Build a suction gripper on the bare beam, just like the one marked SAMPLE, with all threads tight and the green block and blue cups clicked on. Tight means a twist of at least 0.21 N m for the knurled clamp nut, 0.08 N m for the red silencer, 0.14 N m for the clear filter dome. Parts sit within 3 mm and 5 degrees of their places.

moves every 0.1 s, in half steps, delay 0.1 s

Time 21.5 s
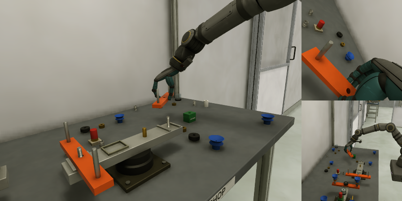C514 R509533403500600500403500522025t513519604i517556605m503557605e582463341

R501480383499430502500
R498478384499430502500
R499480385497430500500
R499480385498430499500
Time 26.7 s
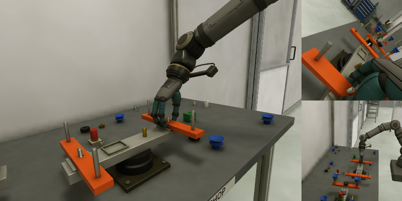C514 R509539359500600501422501438025t512518605i517556605m503557605e584458335

R500504500
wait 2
R500500500
R500496500
hold
R502496501500502500500
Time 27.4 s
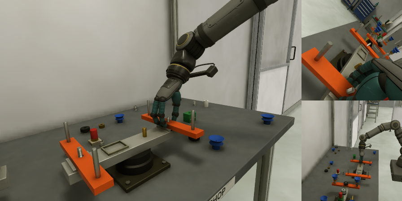C514 R509539359500600501422501438025t512518605i517556605m503557605e584458335

hold
R502500501t502515497i500492498
hold
R500504500
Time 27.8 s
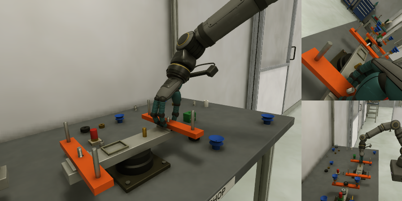C514 R509539359500600501421501438025t512519605i518556605m503557605e584458335

hold
R498504499
hold
hold
R500504500
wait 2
Rt501507498i500496499m500498499
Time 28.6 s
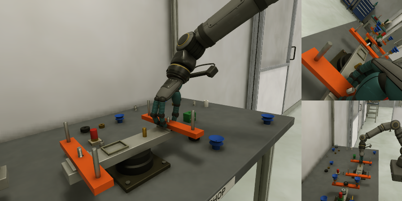C514 R509539359500600501421500438025t512518605i518556605m503557605e584458335

Rt500499500i500499500m500499500
Ri500501500m500501500
R500500500t500499500i500502500m500502500
R500488500t500499500i500504500m500504500
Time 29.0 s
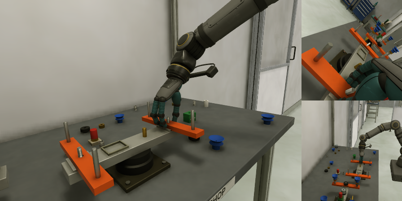C514 R509539359500600501421500438028t512515605i518555605m503557605e584458335

R502472501500498497500t500498499i500505500m500504500
R511450506501490498500t501493499i500510500m500509500
R523440513500480500500t501489499i500514500m500513500
R541452525500464500500t501486500i500517500m500517500
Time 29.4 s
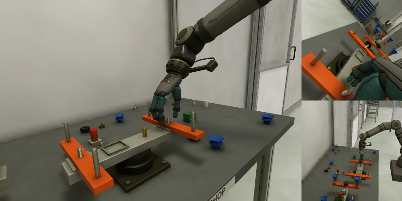C514 R510533359500600501424501435044t512509604i518566605m503566605e585457333

R558476536497450500500t500484500i500518500m500518500
R569508542497440500500t500488500m500514500
R572530547497436500500i500508500
R568548543498440499500
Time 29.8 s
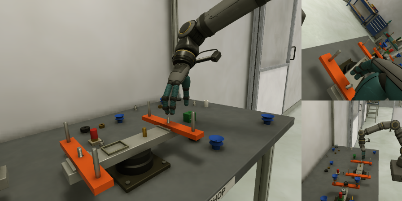C514 R520531365500600500447500415078t512494604i518584605m503584605e586460339

R561558538498446499500
R546564529500458500500
R535564520500470500500
R520554511501482498500
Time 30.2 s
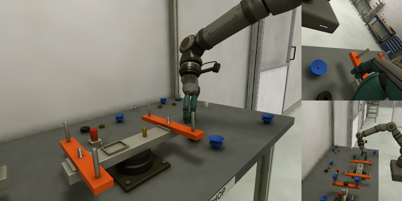C514 R528541371499600500471500404080t512493604i518585605m503585605e585466346

R511540506
R503524502
hold
hold
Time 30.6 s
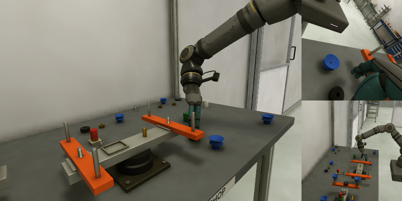C514 R530547371500600500474500403080t512493604i518585605m503585605e585469348

hold
hold
R500518500t500507500i500494500m500495500
R500536500t500513500i500489500m500489500
R500548500t500513500i500489500m500488500
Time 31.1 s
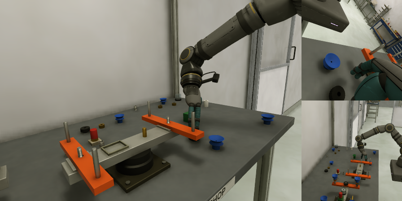C514 R529549371500600500474500403068t513499604i518579606m503581605e585469349

R500546500t500512500i500490500m500488500
R500534500t500513500i500489500m500488500
R500520500t500513500i500489500m500488500
Rt500512500i500489500m500488500
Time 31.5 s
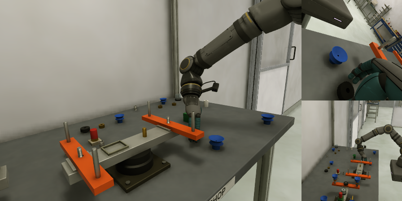C514 R529555371500600500474500403038t512514604i518566606m503565605e584472351

Rt501500500i500499500m500499500
Rt501505499i500495499m500498499
Rt500502500i500495500m500495500
Rm500495500
Rt500498500i500501500m500496500
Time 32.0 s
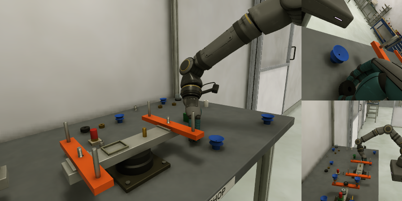C514 R529556371500600500474500403026t513520604i518559606m503559605e584472351

Rt500506499i500497499m500500499
R502498501t501513497i500494498m500499499
R500484500i500493498
R498466499i500492498m500496499
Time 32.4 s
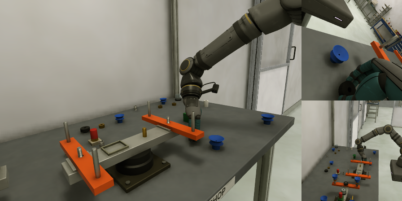C514 R529555371500600500474500403024t513521604i518558605m503559605e584472350

R491430495500504500500
R482402491500510500500
R463386479500522500500t501511497
R445390467499532502500t501512497i499492498m501495499
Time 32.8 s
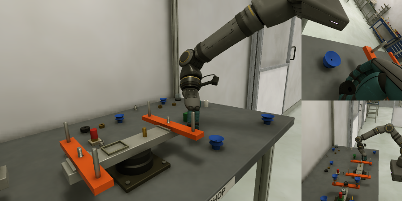C514 R528544370500600501471501404024t513522604i518557605m503558605e585466346

R430408457499540502500t501514497i499491498
R424430455499544502500t501515496i499490497m501494498
R428454459500542500500i499489497
R439472464498536499500
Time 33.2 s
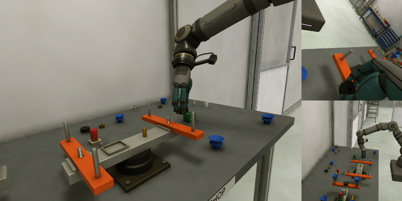C514 R517530364500600500451500413023t513522604i518557605m504558605e584461339

R456492475500526500500
R472504483499516502500
hold
R496504499
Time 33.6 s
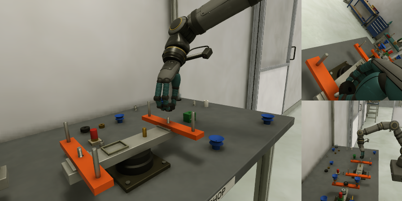C514 R510528359500600500439500421023t513522604i518557605m504558605e583459337

hold
hold
hold
R506506502
R512510504
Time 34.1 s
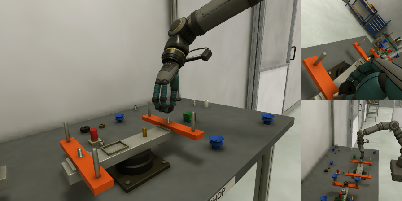C514 R509529359500600500439500421023t513522604i518557605m504558605e583460337

R510514503
R503514502
R494514498
R488514496
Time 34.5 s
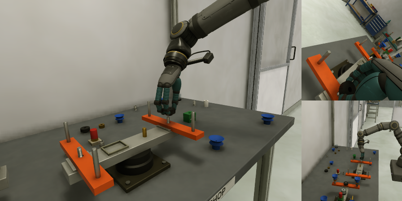C514 R510531360500600500439500421023t513522604i518557605m504558605e583460338

R491514498
R499512502
hold
hold
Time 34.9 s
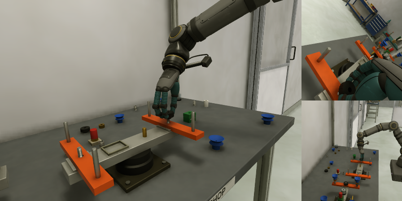C514 R509533359500600500439500421023t514521604i518557605m504557605e582461338

hold
hold
R502506501
R502510501t501517495i500491498
R502512501
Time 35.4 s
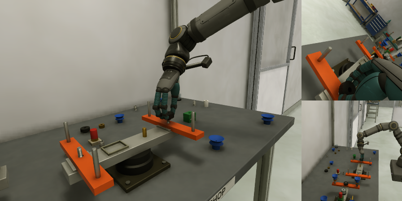C514 R509534359500600500439500421023t513521604i518557605m504557605e582461339

R500510500500508500500
R498504499500546500500
R497502498500588500500
R497500498500624500500
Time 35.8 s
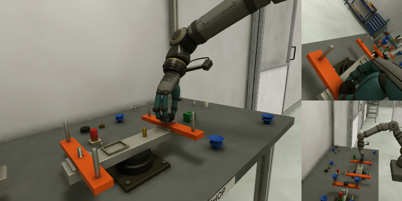C514 R509535359500600500430500428023t514521604i518557605m504558605e584458335

R497502498500638500500
R498502499500642500500
R498502499501638498500
R499502502500620500500
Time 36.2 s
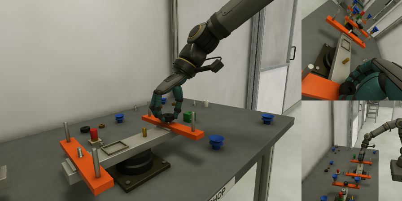C514 R509535359501600500400501495023t512521604i518556605m504558605e588449318

R499500502500598500500
R499500502500580503500
R499500502502570501500
R499500502502570501500e487498472
